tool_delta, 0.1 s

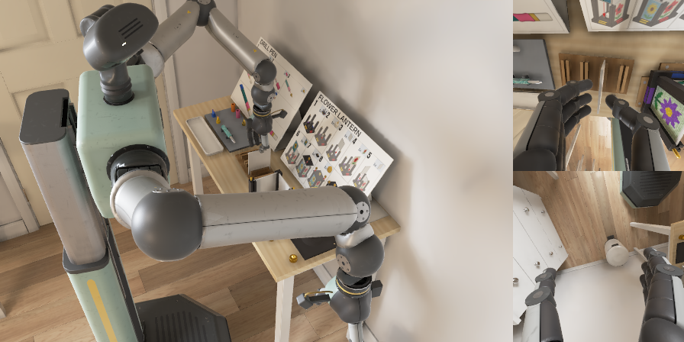R 165 855 492, 0 100 0, -24 0 97, 126, tips 0 -75 145, 23 74 147, 0 74 147, -23 74 147. L 9 1074 1326, -4 99 10, 37 11 -92, 20, tips 0 20 145, 23 -18 147, 0 -18 146, -23 -18 147. Base. Camera 1209, 0 67 74, 100 0 0

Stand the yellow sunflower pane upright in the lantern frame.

R500500500500500500500 L500502511500500499499t500499500i500501500m500501500r500500500 B500500500
